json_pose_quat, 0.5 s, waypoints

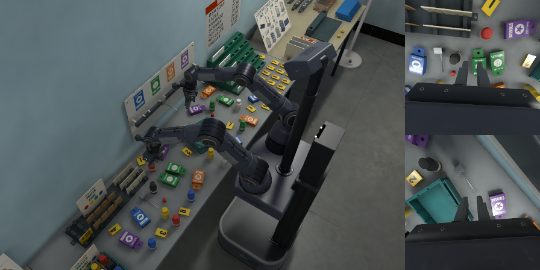R 617 -55 157, 8 13 -99, 75 -67 -3, 17. L 512 369 182, 13 0 -99, 1 -100 1, 17. Base. Camera -203 1014 1533, 35 -53 -77, -83 -56 0
{"right": {"position": [0.617, -0.055, 0.157], "rotation": [0.044, -0.910, -0.407, -0.065], "gripper": 0.017}, "left": {"position": [0.512, 0.369, 0.182], "rotation": [0.003, 0.998, 0.005, 0.065], "gripper": 0.017}, "base": [0.000, 0.000, 0.000]}

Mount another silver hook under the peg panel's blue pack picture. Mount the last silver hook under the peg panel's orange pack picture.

{"right": {"position": [0.622, -0.008, 0.062], "rotation": [0.066, -0.777, -0.620, -0.082]}, "left": {"position": [0.479, 0.493, 0.061], "rotation": [0.000, 0.999, 0.008, 0.051]}}
